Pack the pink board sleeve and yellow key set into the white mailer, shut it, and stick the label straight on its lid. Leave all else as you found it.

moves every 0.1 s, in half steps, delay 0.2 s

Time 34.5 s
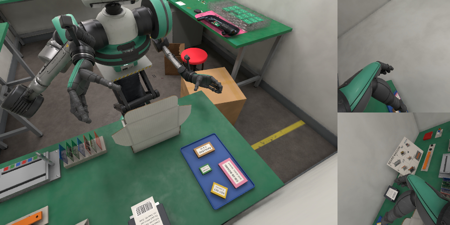C551 R456582322576537446436526428096t515488623i521606624m504606625r487607622l472604602e371607347 L547639395500486401400507499096t515512623i521394624m504394625r487393622l472396602e486646516

hold
B503502494
B509507481
B516513468
B518514466
B512509476
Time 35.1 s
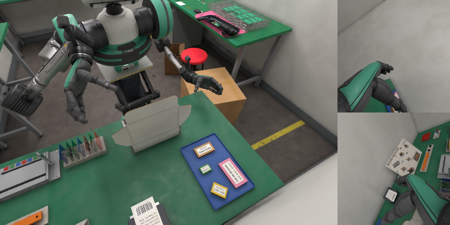C551 R453582321574537444434526430096t515488623i521606624m504606625r487607622l472604602e370607347 L547639390496486401400507503096t515512623i521394624m504394625r487393622l472396602e490646514

hold
hold
hold
hold
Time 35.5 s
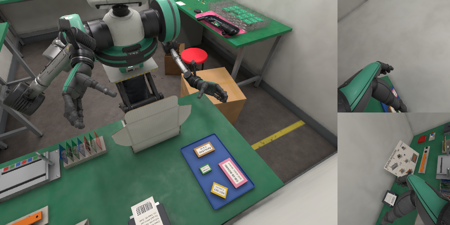C551 R453583317570538440430526434096t515488623i521606624m504606625r487607622l472604602e369607350 L550640382491486401401506508096t515512623i521394624m504394625r487393622l472396602e500646508

hold
hold
hold
hold
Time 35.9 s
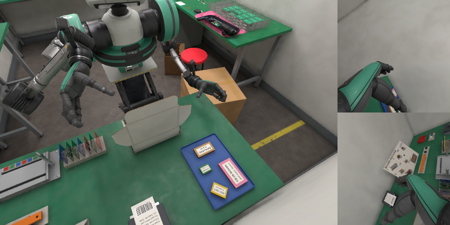C551 R452582318571537440430526434096t515488623i521606624m504606625r487607622l472604602e369607350 L549640382491486401401507508096t515512623i521394624m504394625r487393622l472396602e499646508

hold
hold
hold
Li499500500m500507500r500502500
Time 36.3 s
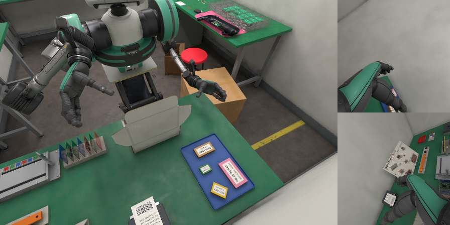C551 R451582318571537440430526434096t515488623i521606624m504606625r487607622l472604602e369607350 L548639382491486401401507508096t515512623i521394624m504394625r487393622l472396602e499646508

Li497500500m500533494r500520501l501508504
Li495500500m501555473r501552487l503537506
Li495500500m502551457r502562458l507561486
Lm502528461r502542447l506554460
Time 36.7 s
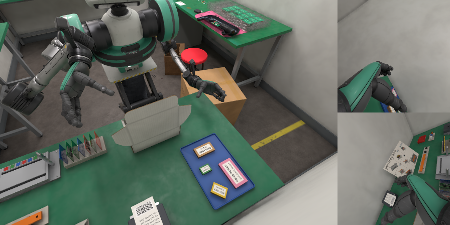C551 R452582318571537440430526434096t515488623i521606624m504606625r487607622l472604602e369607350 L549639382491486401401507508096t515512623i520394624m504405625r487399622l472397603e499646508

Lm501509478r502514461l505527456
Lm500503492r501502487l501504474
Lm500500494r500500498l500500491
Lr500500498
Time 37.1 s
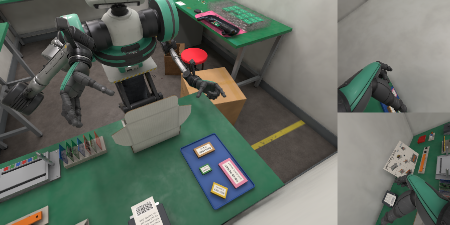C551 R452582318571537440430526434096t515488623i521606624m504606625r487607622l472604602e369607350 L549639382491486401401507508072t515512623i515395624m506457579r490460570l479462567e499646508

Lr500500498l500500498
L499500498r500500498l500500498
L498500494502502496500r500500498
L496502488505504491500l500500498e515502496
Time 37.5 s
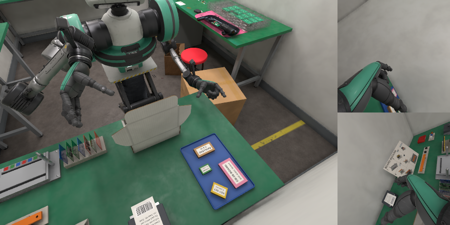C551 R452582318571537440430526434096t515488623i521606624m504606625r487607622l472604602e369607350 L549639382491486401401507508072t515512623i515395624m506456574r490460568l479462562e499646508

L492502481510506487500e522502495
L489504476514508482500e527504492
L487506470516510475500l500499499e533506490
L484508464518512471500e540506486
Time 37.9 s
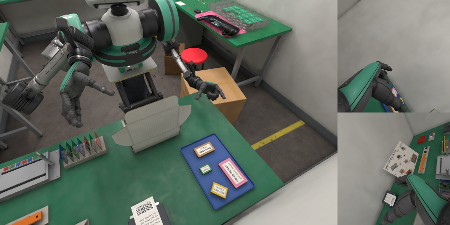C551 R452582318571537440430526434096t515488623i521606624m504606625r487607622l472604602e369607350 L548640380488490401401512511072t515512623i515395624m506456574r490460566l479462560e502646507

R500498500 L483508462518514465500e546504484
L482508461521514458500e552500482
L481508459521516453500e558498480
L482510458522518447500e561496477
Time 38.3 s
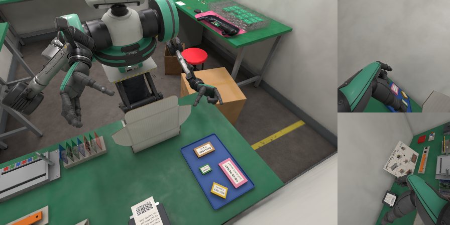C551 R452582318571537440430526434096t515488623i521606624m504606625r487607622l472604602e369607350 L544643372478509403409533524072t515512623i515395624m506456574r490460566l478461559e510647505

L485512461523520441500e564492475
L489510463522520437500e567488475
L493508465518520432500e569482474
L499506470516522429500
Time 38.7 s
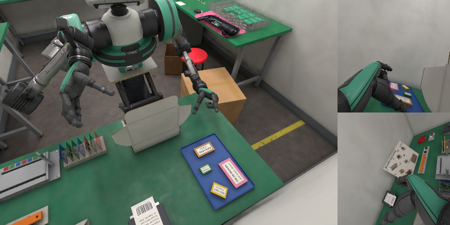C551 R452582318571537440430526434096t515488623i521606624m504606625r487607622l472604602e369607350 L540646363473533410432560542072t515512623i515395624m506456574r490460566l478461559e523647500

L505504473515522425500e569470474
L513502477512520425500e569466474
L520498480506520424500e565460476
L528494483505520425500e561458477
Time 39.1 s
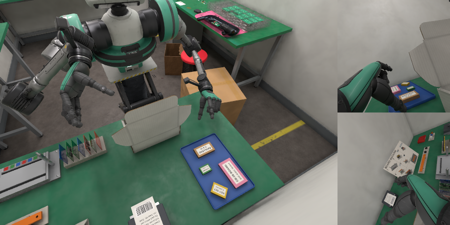C551 R452582318571537440430526434096t515488623i521606624m504606625r487607622l472604602e369607350 L539648358481553417471577556072t515512623i515395624m506456574r490460566l478461559e537642494

L532486485502520422500e557454478
L539482488500520426500e552452482
L541476491498518430500e546450484
L543474494495516432500e541450488
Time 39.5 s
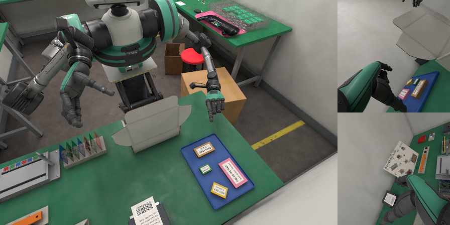C551 R452582318571537440430526434096t515488623i521606624m504606625r487607622l472604602e369607350 L546647353503561421529575559072t515512623i515395624m506456574r490460566l478461559e550634489

L545470495493514437500e537452492
L544466498493514442500e531454494
L543466499494512447500e526456495
L540464499493510452500e522458495
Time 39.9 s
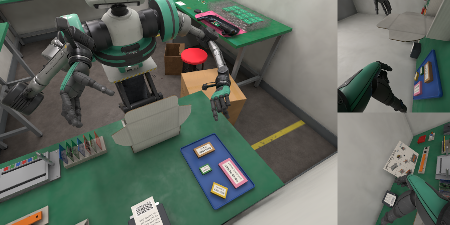C551 R452582318571537440430526434096t515488623i521606624m504606625r487607622l472604602e369607350 L556641352521552417567554551072t515512623i515395624m506456574r490460566l478461559e559623486

L536466500492508458500e516464498
L530468502493508465500e513468500
L524474501495506471500e510474500
L520480502495504478500e508480501
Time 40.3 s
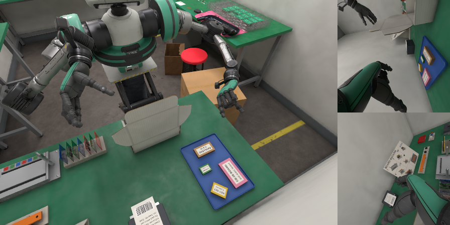C551 R452582318571537440430526434096t515488623i521606624m504606625r487607622l472604602e369607350 L564633351530538413585531543072t515512623i515395624m506456574r490460566l478461559e563615486

L516484500496502485500e506486501
L508492501498502491500
hold
hold
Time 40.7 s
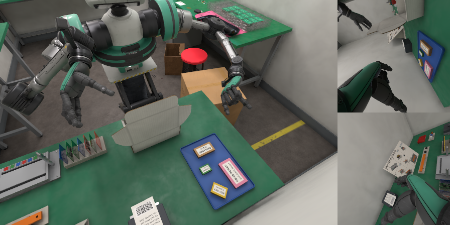C551 R452582318571537440430526434096t515488623i521606624m504606625r487607622l472604602e369607350 L568630352532531411590519539072t515512623i515395624m506456574r490460566l478461559e565610486

hold
hold
L497518467509498505500t500497501i500502501e506510465
L494538434520498510500t500498501i500505502e513516429
L493546417526498510500t500496501
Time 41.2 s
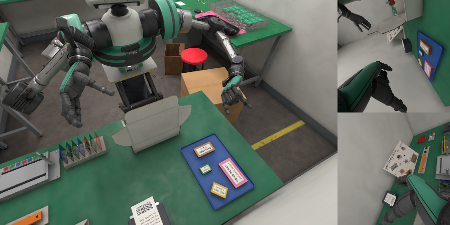C551 R452582318571537440430526434096t515488623i521606624m504606625r487607622l472604602e369607350 L568630351532532411590519539072t515512623i515395624m506456574r490460566l478461559e565610486

L492550415529498511500t500496501i500507502
L492548415529498508500t500482504i500520503m500500498r500499498l501500498
L490550416532498505500t500497500i500502500m500501500r500499500l501500500
L489550415532500502500t500485502i500510502m500500499r500500499l501500499
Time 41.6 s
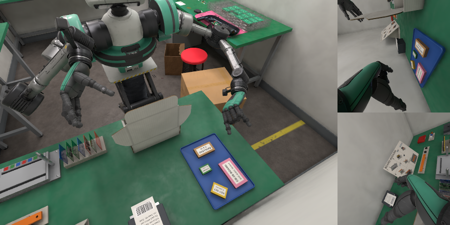C551 R452582318571537440430526434096t515488623i521606624m504606625r487607622l472604602e369607350 L566640334530550419588517543063t515507624i515402626m506456574r490460566l478461559e567613468

L489550412534500501500t500508498i500490498m500500501r500500501l500500501
L491550411534500498500t500498500i500503500e463486372
L492548415532502495500t500486501i501516500m500500498r500500498l500500499e450480372
L492530445520502497500t501467499i502531497m500500497r500500497l500500497
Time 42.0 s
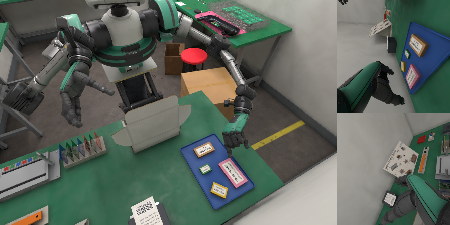C551 R452582318571537440430526434096t515488623i521606624m504606625r487607622l472604602e369607350 L564652316529568433588508546052t515499626i515409628m506456573r490460566l479461559e564614444

L495512481509500498500t501467498i502529495m500500497l501500497
Lt500510498i499488497m500500502r500500502l500500502
Lt499516498i498478499m500500502r500500502l500500502
L500500500t499523499i498474500m500500502r500500502
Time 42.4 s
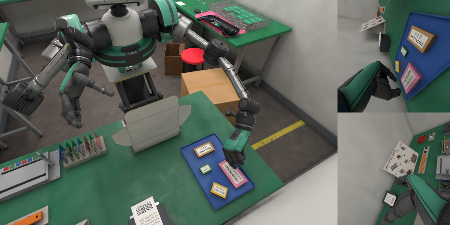C551 R451582318571537440430526434096t515488623i521606624m504606625r487607622l472604602e369607350 L563658307530575441589500546006t516469625i517441625m506456571r490460563l479461556e557611426

Lt500516499i500483499m500500502r500500501l500500501
Lt500516500i500484500
Lm500500501
hold
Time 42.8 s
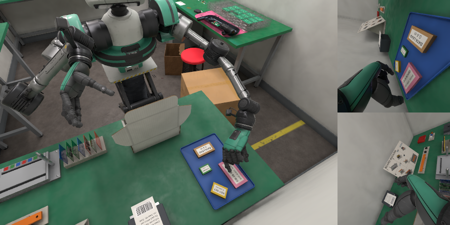C551 R452582318571537440430526434096t515488623i521606624m504606625r487607622l472604602e369607350 L563658307530575441589500546049t515497625i515409626m506456574r490460566l478461559e557611426

L497506500t500498500i500503500
L489526496t500492501i500508501m500500498r500500499l501500499
L484540492t500498500i500503500m500500499r499500500l501500500
L485540494t500499500i500501500
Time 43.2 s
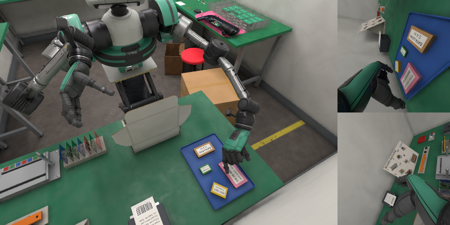C551 R452582318571537440430526434096t515488623i521606624m504606625r487607622l472604602e369607350 L563659307530575441589500546058t515503625i515404626m506456574r490460566l478461559e557612426

L492532496t500503499i500498499m500500501l500500501
L493524498t500501500i500499500
L492516496t500496501i500505501m500500499r501500499l500500499
L485508494t500497500i500504500m500500501r501500500l500501500
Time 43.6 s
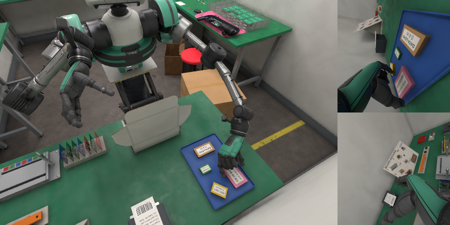C551 R452582318571537440430526434096t515488623i521606624m504606625r487607622l472604602e369607350 L560667306530575441589500546055t515501625i515406626m506456574r489460566l479461560e554615424

L484502492
L496502498m500500501l500500501
L508504504t500498500i500501500
L509508505t500501500i499500500
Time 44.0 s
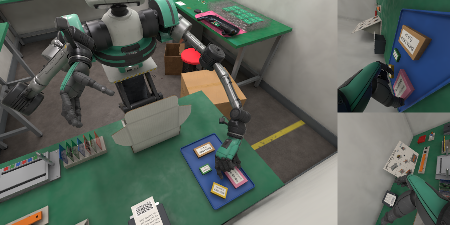C551 R452582318571537440430526434096t515488623i521606624m504606625r487607622l472604602e369607350 L557669305530575441589500546050t515498625i515410626m506456574r490460566l478461560e552616423

L507508502t500496500i500505500m500500499r500500499l501500499
L504506502t500498500i500503500r499500500l501500500
Lt500497500i500503500
Lt500497500
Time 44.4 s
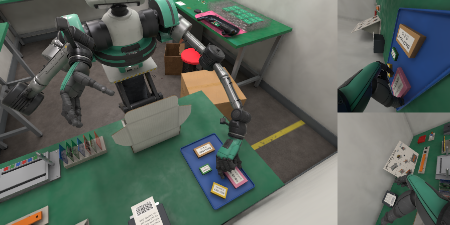C551 R452582318571537440430526434096t515488623i521606624m504606625r487607622l472604602e369607350 L559670306530575441589500546047t515497625i515413626m506456574r490460566l479461560e552617423

Lt500495500i500502500m500500501
Lt500490500i500504500
hold
Lt500498500i500504500
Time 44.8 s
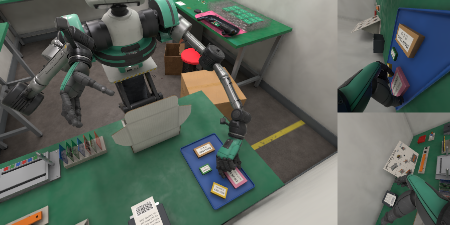C551 R452582318571537440430526434096t515488623i521606624m504606625r487607622l472604602e369607350 L559671306530575441589500546042t515493625i515415626m506456574r490460566l479461560e552617423

Li500503500m500500499
Lt500495499i501508499m500500498r500500498l500500498
Lt501487499i502513499m500500497r500500497
Lt501486499i501513499m500500497l501500497
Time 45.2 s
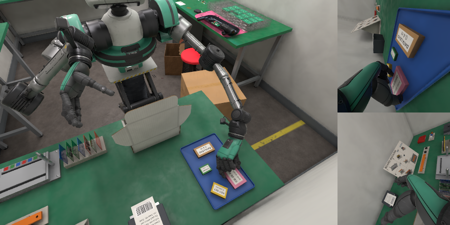C551 R452582318571537440430526434096t515488623i521606624m504606625r487607622l472604602e369607350 L559671306530575441589500546038t515490625i515417626m506456574r490460566l479461560e552617423

Lt501483498i501514498m500500497r500500497l501499497
L500498500m500500497r500500497
L500494500t501484498i501515498m500500497l500500498
L498480501m500500497r500499497l500500498
L498466501
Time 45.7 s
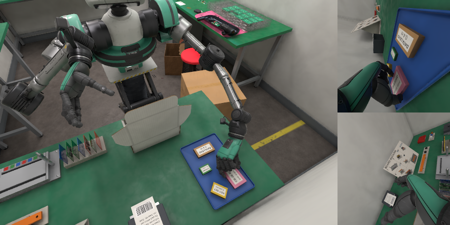C551 R452582318571537440430526434096t515488623i521606624m504606625r487607622l472604602e369607350 L559671306530575441589500546036t515488624i515418625m506456570r490460562l479460556e552617423

L500452500m500500497r500499497l500499498
L500446500e517472505
L498460501m500500497r500499498l500499498
L498482501
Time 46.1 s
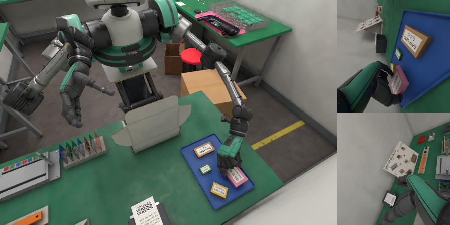C551 R452582318571537440430526434096t515488623i521606624m504606625r487607622l472604602e369607350 L559666306530575441589500546036t515488624i515418625m506456567r490459559l478460554e554615424

hold
Lm500499499r500499499l500499499
L500498503
L493490533499502498500
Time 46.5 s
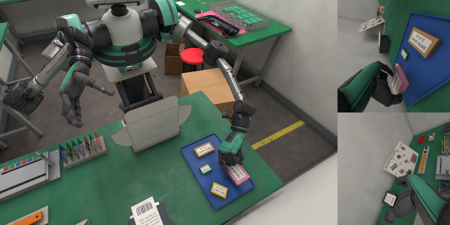C551 R452582318571537440430526434096t515488623i521606624m504606625r487607622l472604602e369607350 L559659306530575441589500546036t515488624i515418625m506456564r490458557l478459552e556612425

L485480575496502498500
L478474601494504499500
L473474608496506498500
L470474608499510498500e536476604
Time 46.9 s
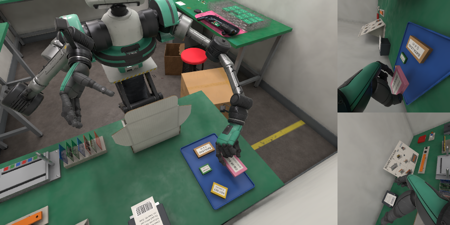C551 R452582318571537440430526434096t515488623i521606624m504606625r487607622l472604602e369607350 L557656315531574440589500545036t515488624i515418625m506455563r490458556l478458551e561612434

L468476604500512500500e527470599
L468476602502514503500e519470592
L465476601505516503500e511470585
L464476602507520502500e506468579
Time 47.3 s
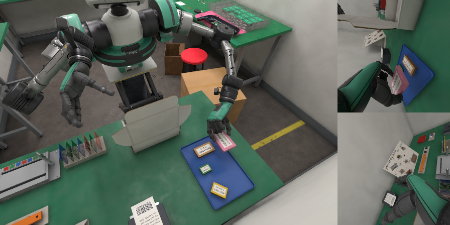C551 R452582318571537440430526434096t515488623i521606624m504606625r487607622l472604602e369607350 L552651335528572436592500540036t515488624i515418625m506455563r490458556l478458551e569607456

L461476599508524504500e501466573
L458480599511526504500e498462565
L456478596514528504500
L451478592515528503500
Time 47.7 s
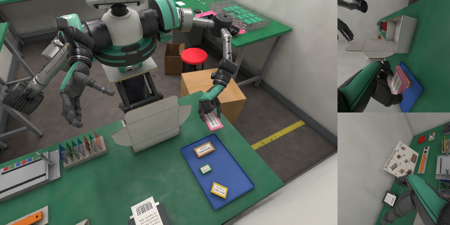C551 R452582318571537440430526434096t515488623i521606624m504606625r487607622l472604602e369607350 L543646358517575436597500525036t515488624i515418625m506455563r490458556l478458551e570601474

L441482587515526503500
L424486572515520503500
L411492555514512502500
L402502521511500501500
